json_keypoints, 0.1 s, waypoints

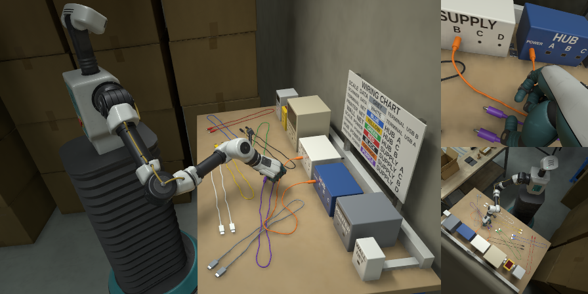R 464 -479 889, 28 23 -93, 63 -77 0, 12, tips 18 28 107, 18 66 108, 6 44 74, -10 40 66, -21 39 59. Base. Camera -181 -1211 1658, 42 73 -53, 83 -55 -10
{"arm": {"points": [430.8, -506.4, 1000.6, 453.9, -466.4, 888.8, 473.9, -490.8, 888.6], "thumb": [17.8, 28.3, 106.5], "index": [17.8, 66.0, 107.9], "middle": [6.5, 43.6, 74.1], "ring": [-9.9, 40.0, 66.0], "little": [-21.4, 38.8, 59.1]}, "base": [0.0, 0.0, 0.000]}

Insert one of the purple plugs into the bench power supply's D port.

{"arm": {"points": [434.6, -507.6, 997.5, 457.8, -467.8, 885.6, 477.9, -492.5, 885.5], "thumb": [17.9, 29.0, 106.5], "middle": [6.5, 43.6, 74.2], "ring": [-9.9, 40.0, 66.1], "little": [-21.3, 38.9, 58.5]}, "base": [0.7, -0.1, 0.000]}
